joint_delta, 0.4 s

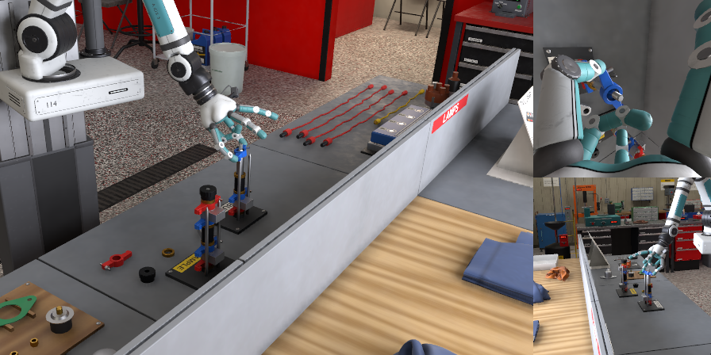R joints -39 22 136 6 -16 68, 462 314 1038, 50 37 -78, 76 -62 19, 125, tips 0 -49 147, 108 -35 132, 67 92 132, -30 40 149, 20 6 93. Torso joints 812. Camera 1576 -612 1670, -66 60 -44, 65 75 5

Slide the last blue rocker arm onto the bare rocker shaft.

R435515498868429320485t500516496i500500500m500500500r508479495l500500500
